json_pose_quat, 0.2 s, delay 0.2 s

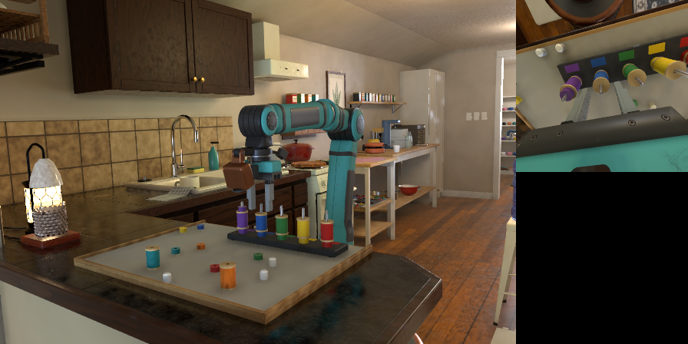R 440 199 112, 1 0 -100, -39 92 0, 45. Camera 1010 1173 337, -50 -86 -12, -86 51 -4
{"arm": {"position": [0.440, 0.199, 0.112], "rotation": [0.003, -0.201, 0.980, -0.001], "gripper": 0.045}}

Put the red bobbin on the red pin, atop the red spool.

{"arm": {"position": [0.517, 0.248, 0.108], "rotation": [0.000, -0.200, 0.980, 0.000]}}
